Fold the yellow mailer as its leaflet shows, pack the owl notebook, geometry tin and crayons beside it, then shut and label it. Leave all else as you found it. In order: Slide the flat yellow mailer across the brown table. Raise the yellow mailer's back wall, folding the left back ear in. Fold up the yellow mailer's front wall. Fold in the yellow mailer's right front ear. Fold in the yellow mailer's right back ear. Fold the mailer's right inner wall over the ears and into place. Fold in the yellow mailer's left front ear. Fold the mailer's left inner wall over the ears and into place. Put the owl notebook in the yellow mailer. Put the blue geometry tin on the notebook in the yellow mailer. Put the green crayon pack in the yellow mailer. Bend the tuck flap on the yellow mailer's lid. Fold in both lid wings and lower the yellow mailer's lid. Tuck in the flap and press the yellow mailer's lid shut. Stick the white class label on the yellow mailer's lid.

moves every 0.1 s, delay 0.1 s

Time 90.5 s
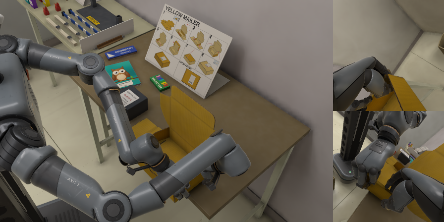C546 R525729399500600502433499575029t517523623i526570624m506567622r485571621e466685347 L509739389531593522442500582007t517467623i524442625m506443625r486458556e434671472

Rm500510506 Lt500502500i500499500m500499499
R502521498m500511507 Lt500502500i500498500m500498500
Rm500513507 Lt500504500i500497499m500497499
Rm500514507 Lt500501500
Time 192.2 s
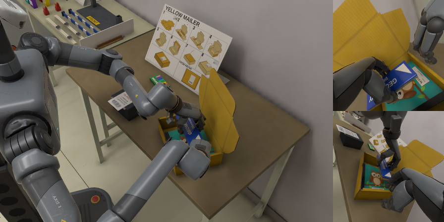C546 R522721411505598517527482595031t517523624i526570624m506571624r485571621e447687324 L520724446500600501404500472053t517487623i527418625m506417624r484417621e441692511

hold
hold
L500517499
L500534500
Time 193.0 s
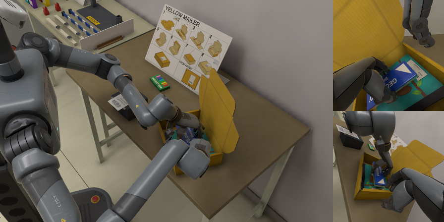C546 R522721411505598517527482595031t517523624i526570624m506571624r485571621e447688324 L520741446500600500404500472053t517487623i527418625m506417624r484417621e438699510

L499507500
hold
hold
Lt500486499i500508500m500505500
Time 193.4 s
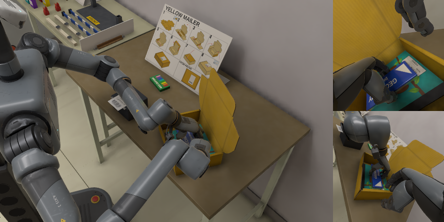C546 R522721411505598517527482595031t517523624i526570624m506571624r485571621e447687324 L520743446500600500404500472053t517487624i527417625m506417625r484417621e437700509

L500499500t500495500i500503500m500502500r500501500
Lt500501500i500499500m500499500r500499500
L500499500t500501500m500498500r500498500
Lt500501500i500498500m500498500r500498500e502496502
Lt500502500i500497500m500497500r500497500
Lt500507500i501494500m500495500r499494500
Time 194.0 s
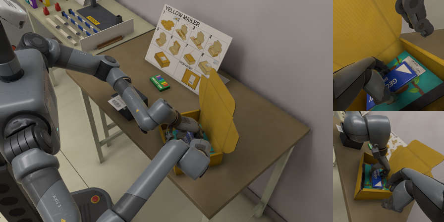C546 R522721411505598517527482595031t517523624i526570624m506571624r485571621e447688324 L520743446500600500404500472057t517489624i527415625m506415625r484415621e438698510

Li500496500m500496500r500496500
Lt500504500
L500498501
L500488500
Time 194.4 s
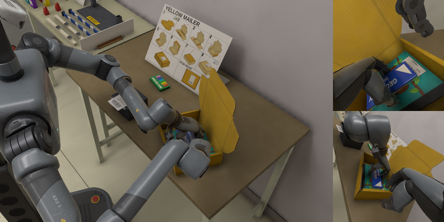C546 R522721411505598517527482595031t517523624i526570624m506571624r485571621e447688324 L520743446500600500404500472068t517495624i527411625m506411625r484411621e438698510

L500476500
L500467500
L500463500
L499469500
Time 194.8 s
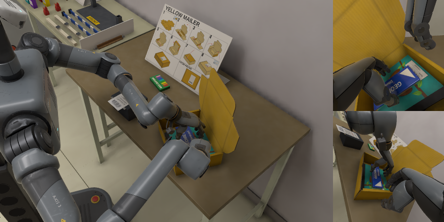C546 R522721411505598517527482595031t517523624i526570624m506571624r485571621e447688324 L520734446501600500404501472068t517495624i527411625m506411625r484411621e439696511

L500478500
L500489500
hold
hold
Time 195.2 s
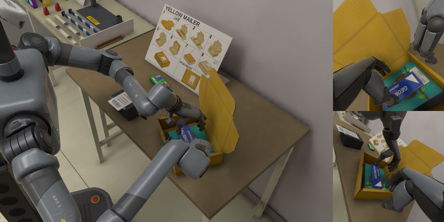C546 R522721411505598517527482595031t517523624i526570624m506571624r485571621e447688324 L520724446500600500404500472068t517495624i527411625m506411625r484411621e441693511

R504503504500492500500 L500506500
R508506508500485500500 L500513500
R510507511500482500500 L501520500e497504501
R509508511499482500500 L501525500
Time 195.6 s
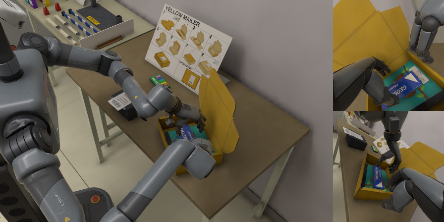C546 R524723413503598518513482598031t517523624i526570624m506571624r485571621e453690330 L520728446500600500404500472068t517495624i527411625m506411625r484411621e440694510

R508507510499482500500 L500526499
R508507509500482501500 L500524499
R508509509500483500500 L500520499
R508513508500485500500 L500516500
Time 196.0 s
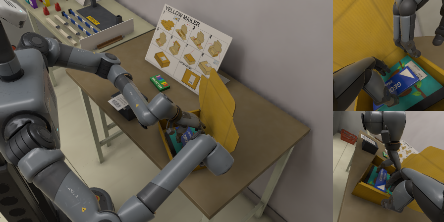C546 R528726417497598517485482597031t517523624i526570624m506571624r485571621e463691341 L521739446500600500404500472068t517495624i527411625m506411625r484411621e438698509

R505518505500490500500 L500511499
R502523502499495500500 L500509500
R501519498 L499508500
R501511495 L499507500
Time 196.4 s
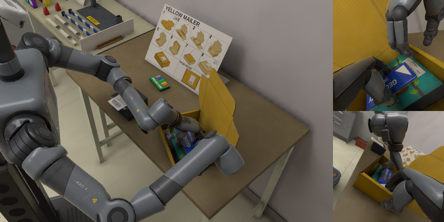C546 R530735419495599516472483595031t517523624i526570624m506571624r485571621e466693347 L521744446500600500404500472068t517495624i527411625m506411625r484411621e437699509

L499505502
R501501499 L499505503
L499505504
L498505505
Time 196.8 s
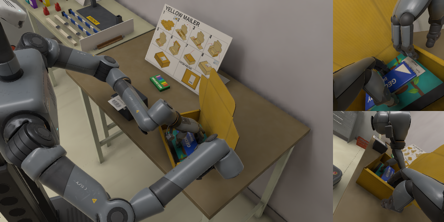C546 R530736418495599516472483595031t517523624i526571624m506571624r485571621e465694347 L521744446500600500404500472068t518495624i527411625m506411624r484411621e437700509

L498505506
Rm500499500 L499503506
R500497502 L499497504t498500500e501496505
R500492504 L500487502
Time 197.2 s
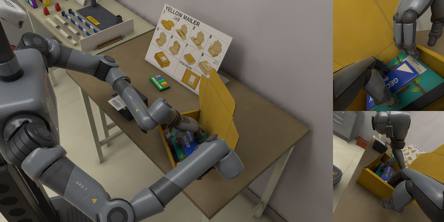C546 R530736418495599516472483595031t517523624i526571624m506571625r485571621e465694347 L520744448500600500404500472068t518496624i527411625m506411624r484411621e437699511

R500484503 L500468500500500500500
R498477500501501500500 L499456500
R497477495501504500500 L499459500
R497482490500508500500 L499469500
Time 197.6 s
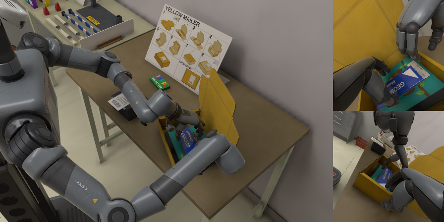C546 R530728419495598517474482595031t517523624i526571624m506570624r485571621e465692344 L520730448500600500404500472068t516496624i527411625m506411625r484411621e439694512

R497485485500512500500 L500483500
R497487481500515500500
R496488481500516500500e481491473
R495490483500514500500
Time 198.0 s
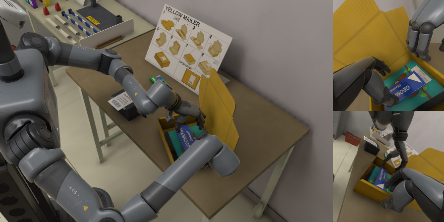C546 R529722412499599517493483598031t517523624i526571624m506570624r485571621e458689334 L520724448500600500404500472068t516496624i527411625m506411625r484411621e440693512

R497494490500508500500
L500500500
hold
hold
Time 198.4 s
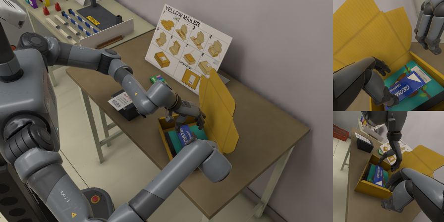C546 R528720408501599517503483598031t517523624i526571624m506570624r485571621e455688330 L520724448500600500404500472068t516496624i527411625m506411625r484411621e440693512

hold
hold
R499499501
hold
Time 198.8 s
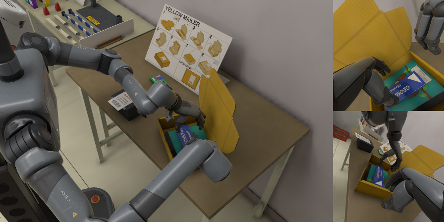C546 R528720408500599517503483599031t517523624i526571624m506570624r485571621e455688330 L520724448500600500404500472068t516496624i527411625m506411625r484411621e440693512

hold
hold
L494499516500499500500t500501500i500499500m500499500r500498500e494499514
L489498533500497500500e486501527
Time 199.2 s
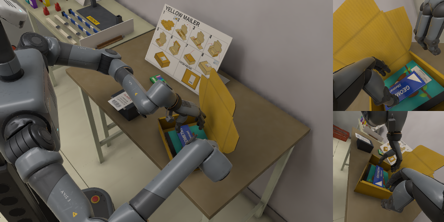C546 R528720408500599517503483598031t517523624i526571624m506570624r485571621e455687330 L519724450500600500404500472068t516496624i527411625m506411625r484411621e439693514

L486498544500496500500e480504532
L485498549500496500500i500499500e476503534
L484499550500496500500e474501534
L484499549500496500500
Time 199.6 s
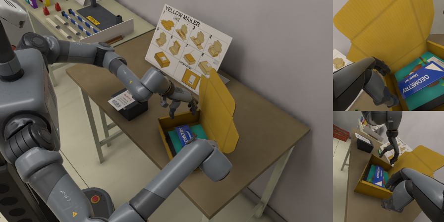C546 R528720408500599517503483599031t517523624i526571624m506570624r485571621e455688330 L514723469501600500406501467070t516496624i528410625m506410625r483409621e432694525

L484500549500496501500
L484501550500496501500
L484503550501496500500
L484503549501496500500e466492525
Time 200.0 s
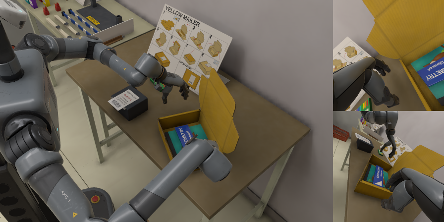C546 R528720408500599517503483598031t517523624i526571624m506570624r485571621e455688330 L506723493500600500408500460070t516496624i528410625m506410625r483409621e414694542

L484504549500496501500e466490523
L484505549500496501500e466490520
L484506549500497500500e465490518
L484507549500497500500e465488516
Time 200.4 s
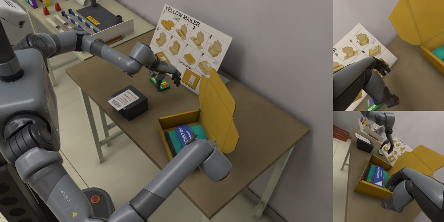C546 R528720408500599517503483598031t517523624i526571624m506570624r485571621e455688330 L499726515500600500411500455070t516496624i528410625m506410625r483409621e399689551

L484509548500496500500e466487513
L484510547501497500500
L486513542501497500500
L489516534
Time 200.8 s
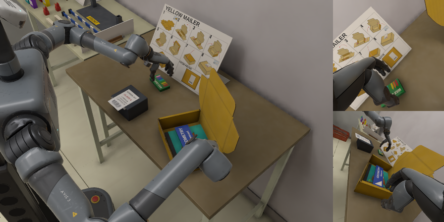C546 R528720408500599517503483599031t517523624i526571624m506570624r485571621e455688330 L492731536500600500413500451070t516496624i528410625m506410625r483409621e385684556

L494519520500499500500
L497520508
L499513501
hold
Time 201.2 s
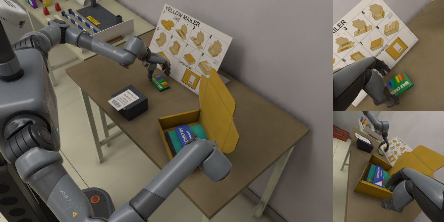C546 R528720408500599517503483599031t517523624i526571624m506570624r485571621e455688330 L490738541500600500413500450070t516496624i528410625m506410625r483409621e381685556

hold
L500500500
L501502499
L501508497500499500500
L501515495
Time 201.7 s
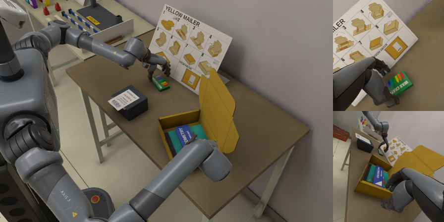C546 R528720408500599517503483599031t517523624i526571624m506570624r485571621e455688330 L491739541500600500414500450070t516496624i528410625m506410625r483409621e382686555

L501519497
L500519499
L500511500
L500503500
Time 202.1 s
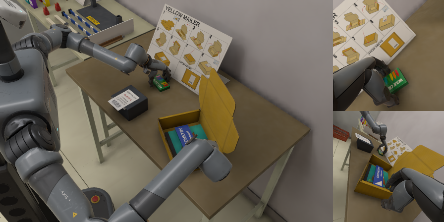C546 R528720408500599517503483599031t517523624i526571624m506570624r485571621e455688330 L491747540500600500414500449070t516496624i528410625m506410625r483409621e382690554

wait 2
L500500500t501498500i500502500m500503500r500502500
Lt501496500i500504500m500505500r500504500
Lt500496500i500504500m500505500
Lt500496500i500504500m500505500r500504500
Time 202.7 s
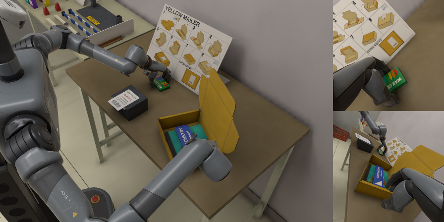C546 R528720408500599517503483599031t517523624i526571624m506570624r485571621e455688330 L491747540500600500414500449065t517494624i527412625m506413625r484412621e382690554

Lt500496500i500505500m500505500r500504500
Lt500496500m500505500r500504500
Lt500496500i500505500m500505500r500504500
Lt500496500i500505500m500505500r500505500
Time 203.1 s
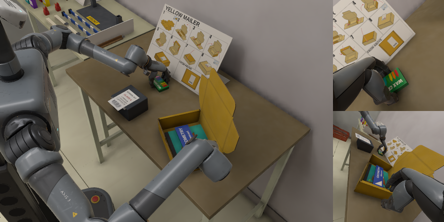C546 R528720408500599517503483599031t517523624i526571624m506570624r485571621e455688330 L491747540500600500414500449056t517490624i527417625m506418625r484416621e382690554

Lt500501500i500505500m500501500r500505500
Li500501500m500499500r500505500
Lt500496500i500501500m500501500r501506500
Lt500490499i500502499m500503499r500504500
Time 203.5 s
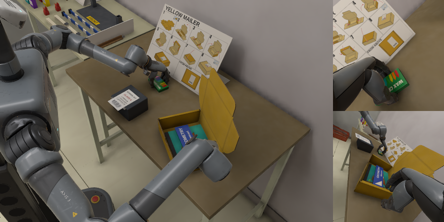C546 R528720408500599517503483599031t517523624i526571624m506570624r485571621e455688330 L491747540500600500414500449054t517491624i526421625m506420625r485422622e382690554

Lt500488499i500505499m500504499r500502499
Lr500503499
Lt500489499i499507499m500504499
Lr500502500
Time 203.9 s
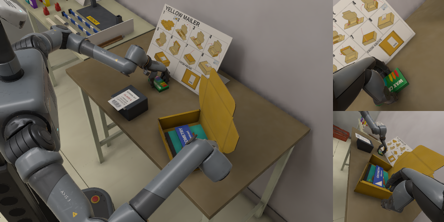C546 R528720408500599517503483599031t517523624i526571624m506570624r485571621e455688330 L491747540500600500414500449050t517489623i526422624m506422624r485422621e382690554

Li500506500
Lm500503500
hold
hold
L500491500
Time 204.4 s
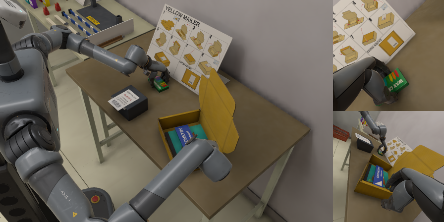C546 R528720408500599517503483599031t517523624i526571624m506570624r485571621e455688330 L491747540500600500414500449050t517489623i526422625m506422625r485422621e382690554

L500481499
L501474497
L502471492500501500500e505488504
L506473478500504500500e511492502
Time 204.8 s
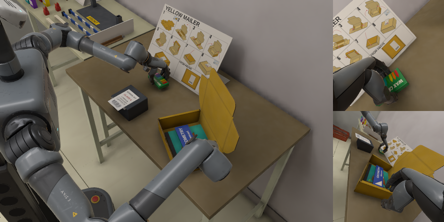C546 R528720408500599517503483599031t517523624i526571624m506570624r485571621e455688330 L491738539500600500414500449050t517489623i526422625m506422625r485422621e383686555

L511476465500507500500e520499498
L514480457500508501500
L516482453500508500500
L516484452500508500500
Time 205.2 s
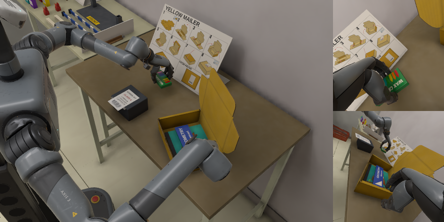C546 R528720408500599517503483599031t517523624i526571624m506570624r485571621e455688330 L496728523500600500409500458050t517489623i526422625m506422625r485422621e394688553

L515487452500507500500
L515489452499506500500
L516491451499505500500e536504482
L516492451500505500500
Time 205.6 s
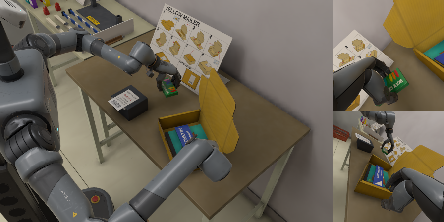C546 R528720408500599517503483599031t517523624i526571624m506570624r485571621e455687330 L503722501500600500405500468050t517489623i526422625m506422625r485422621e409691546

L516494451500504500500
L516496450500503500500
L516498450500503499500
L516500450
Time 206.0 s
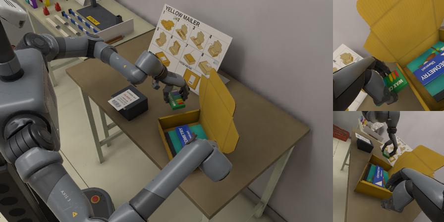C546 R528720408500599517503483599031t517523624i526571624m506570624r485571621e455687330 L509720482499600500404500473050t517489623i526422625m506422625r485422621e421692537

L516502451e531498467
L516505451499500500500e529497465
L516507452499499500500e525499463
L513507459e519499466
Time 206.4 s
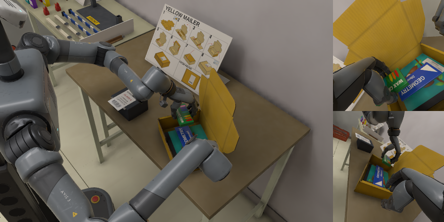C546 R528720408500599517503483599031t517523624i526571624m506570624r485571621e455688330 L517722457499600500403499474050t517489623i526422625m506422625r485422621e438692518

L510505469e514498473
L505502483
hold
hold
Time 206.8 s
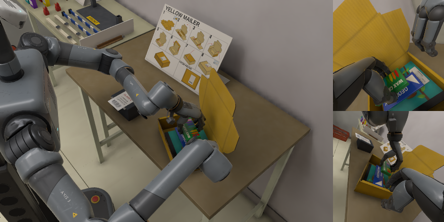C546 R528720408500599517503483599031t517523624i526571624m506570624r485571621e455688330 L521724446500600500404500473050t517489623i526422625m506422625r485422621e441692511

hold
L500500500
hold
R501502504500497500500 L500508500500499500500
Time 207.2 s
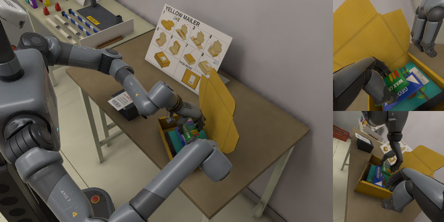C546 R528720408500599517503483599031t517523624i526571624m506570624r485571621e455688330 L521724446500600500404500473050t517489623i526422625m506422625r485422621e441692511

R502506510500491500500 L499521500
R503509515500487500500 L499528501
R504510517500486500500 L500527501
R503509516500487500500 L500522501
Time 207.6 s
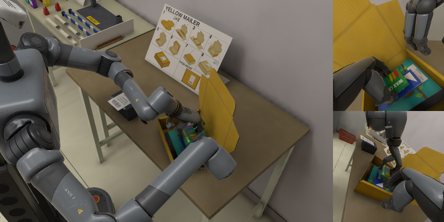C546 R528722412498598517491483598031t517523624i526571624m506570624r485571621e459689335 L520731446500600500404500473050t517489623i526422625m506422625r485422621e440695510

R502508515500488500500 L499516500
R501506511500491500500 L499510499
R501503505
R500500501500499500500
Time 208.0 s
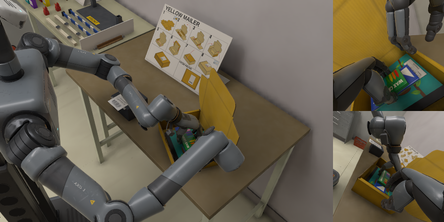C546 R530726419495598517473482595031t517523624i526571624m506570624r485571621e466690345 L521739446500600500404500473050t517489623i526422625m506422625r485422621e438698510

hold
hold
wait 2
R501501499
hold
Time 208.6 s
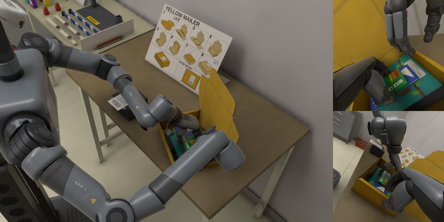C546 R530726419495598517473482595031t517523624i526571624m506570624r485571621e466691345 L520739446500600500404500473050t517489623i526422625m506422625r485422621e438698510

R501500500
hold
hold
R499508502 L499500500t500491500i500504500
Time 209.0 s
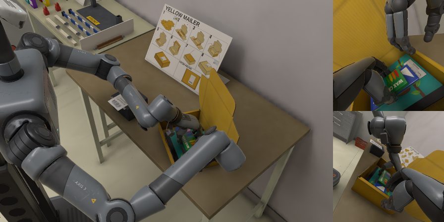C546 R530726418495598517473482595031t517523624i526571624m506570624r485571621e466690345 L520739446500600500404500473050t517489623i526422625m506422625r485422621e438698510

R499517503 Lt500497500i500501500m500501500r500501500
R499522502 L499499500t500501500i500499500m500499500r500499500
R500521500 L499499500t500501500i500499500m500498500r500498500
R500513499 L499499500t500502500i500498500m500498500r500498500
